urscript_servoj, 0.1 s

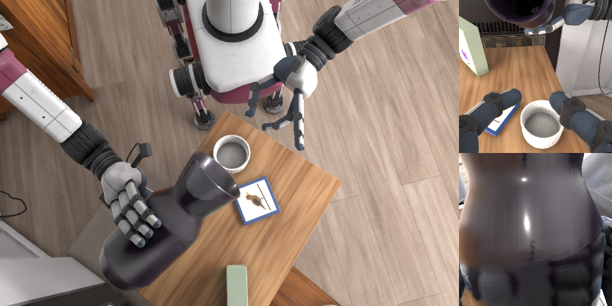R joints 70 60 72 87 -101 44 20, 659 -290 210, 84 53 6, 15 -34 93, 116, tips 0 -70 145, 23 63 148, 0 63 147, -23 63 147. L joints 106 4 22 116 -44 66 60, 490 -52 182, 53 -80 -28, -84 -54 -5, 27, tips 0 23 145, 23 -101 131, 0 -21 146, -23 -101 131. Torso joints 204. Camera 742 -173 925, -25 5 -97, 24 97 -1
servoj([1.2156, 1.0421, 1.2593, 1.5118, -1.7676, 0.7622, 0.3410]) # right
rq_move(21) # right
set_thumb([0.000, -0.070, 0.145]) # right
set_index([0.023, 0.063, 0.148]) # right
set_middle([0.000, 0.063, 0.147]) # right
set_ring([-0.023, 0.063, 0.147]) # right
servoj([1.8542, 0.0675, 0.3832, 2.0275, -0.7607, 1.1498, 1.0450]) # left
rq_move(201) # left
set_thumb([0.000, 0.023, 0.145]) # left
set_index([0.023, -0.101, 0.131]) # left
set_middle([0.000, -0.021, 0.146]) # left
set_ring([-0.023, -0.101, 0.131]) # left
set_torso([0.204])

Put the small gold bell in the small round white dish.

servoj([1.2252, 1.0675, 1.2791, 1.5488, -1.8311, 0.7176, 0.2200]) # right
rq_move(51) # right
set_thumb([0.000, -0.042, 0.150]) # right
set_index([0.023, 0.050, 0.149]) # right
set_middle([0.000, 0.049, 0.149]) # right
set_ring([-0.023, 0.049, 0.149]) # right
servoj([1.8349, 0.0229, 0.4368, 1.9821, -0.6647, 1.1297, 1.0363]) # left
set_thumb([0.000, 0.023, 0.144]) # left
set_index([0.023, -0.103, 0.129]) # left
set_ring([-0.023, -0.103, 0.129]) # left
set_torso([0.203])
